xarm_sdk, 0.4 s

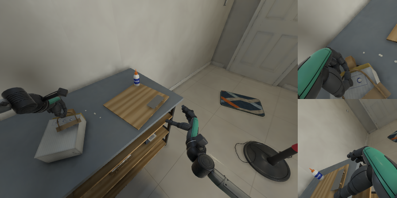R 490 -129 120, 77 61 -16, 63 -77 11, 96, tips 15 -9 124, 21 102 125, 4 102 125, -12 103 122, -28 102 104. L 507 402 102, 4 -7 -100, -90 -44 0, 0, tips 18 -39 106, 19 -54 108, 7 -44 65, -10 -42 57, -21 -41 52. Base. Head 0 34. Camera 154 0 527, 74 0 -68, 0 -100 0
right.set_servo_cartesian([490.5, -128.7, 119.8, 145.4, -78.6, 73.5])
right.set_gripper_position(849)
right.move_thumb(14.9, -8.9, 123.9)
right.move_index(20.9, 102.1, 125.4)
right.move_middle(4.0, 101.9, 125.3)
right.move_ring(-12.2, 102.6, 122.1)
right.move_little(-28.0, 102.0, 103.6)
left.set_servo_cartesian([506.9, 402.1, 101.6, -179.8, -4.8, -63.8])
left.set_gripper_position(0)
left.move_thumb(18.1, -39.5, 106.4)
left.move_index(19.2, -53.9, 107.7)
left.move_middle(6.6, -44.4, 64.7)
left.move_ring(-10.1, -42.2, 57.1)
left.move_little(-21.5, -41.1, 52.1)
base.move(0.0, 0.0, 0.0)
head.move(-0.1, 34.0)

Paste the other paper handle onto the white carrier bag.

right.set_servo_cartesian([491.1, -129.0, 119.4, 145.6, -78.6, 73.2])
right.set_gripper_position(850)
right.move_thumb(15.1, -8.2, 124.6)
right.move_index(20.8, 102.0, 124.8)
right.move_middle(4.1, 101.8, 125.1)
right.move_ring(-12.1, 102.8, 122.1)
right.move_little(-27.9, 102.2, 103.9)
left.set_servo_cartesian([507.4, 401.8, 101.4, -179.9, -4.7, -63.8])
left.move_thumb(18.7, -42.6, 105.0)
left.move_index(19.8, -50.2, 105.6)
left.move_middle(6.6, -44.5, 64.7)
left.move_ring(-10.2, -42.4, 56.8)
left.move_little(-21.1, -41.1, 52.1)
base.move(-24.4, 60.5, -5.8)
